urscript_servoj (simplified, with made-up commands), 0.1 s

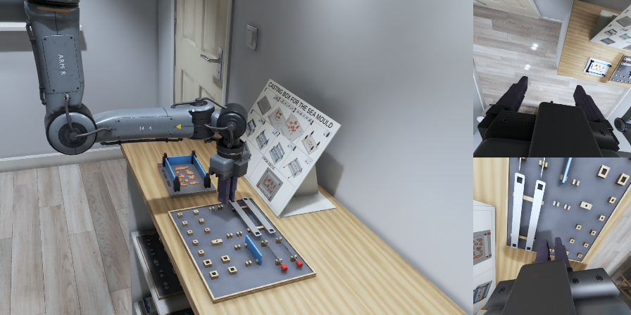R joints -5 2 0 99 28 -95 35, 394 -290 85, 0 1 -100, -89 -45 0, 14. L joints 153 49 -142 106 -83 35 131, 440 374 555, 0 0 -100, 0 -100 0, 94. Torso joints 726. Base. Camera -6 -1152 665, 39 81 -44, 91 -40 8
right: servoj([-0.0893, 0.0342, -0.0079, 1.7320, 0.4971, -1.6524, 0.6181])
right: rq_move(217)
left: servoj([2.6748, 0.8584, -2.4779, 1.8526, -1.4427, 0.6162, 2.2891])
left: rq_move(0)
set_torso([0.726])
set_base([0.000, 0.000, 0.0000])

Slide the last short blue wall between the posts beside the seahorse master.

right: servoj([-0.0453, 0.0323, 0.1356, 1.6785, 0.5312, -1.6497, 0.6234])
left: servoj([2.6743, 0.8573, -2.4780, 1.8519, -1.4429, 0.6165, 2.2888])
